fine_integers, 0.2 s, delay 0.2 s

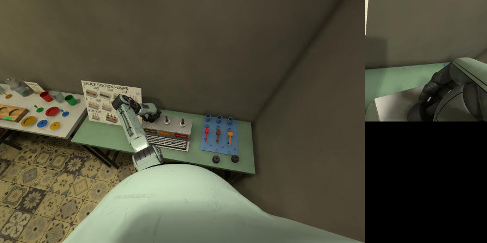R 695 114 144, 0 0 -100, 34 -94 0, 41, tips 19 26 149, 30 86 150, 8 86 150, -13 51 69. Base. Head -8 56. Camera 100 -10 945, 55 -8 -83, -14 -99 0
69487,11437,14401,-30939,-5359,-50,4070,1865,2588,14860,3020,8565,15021,825,8571,14958,-1327,5064,6907,0,0,0,-1411,9768

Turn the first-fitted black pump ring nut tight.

69645,11532,14152,-31373,1254,51,2571,1932,2715,14856,3019,8468,15022,823,8488,14959,-1329,4981,6906,9,0,5,-1406,9767
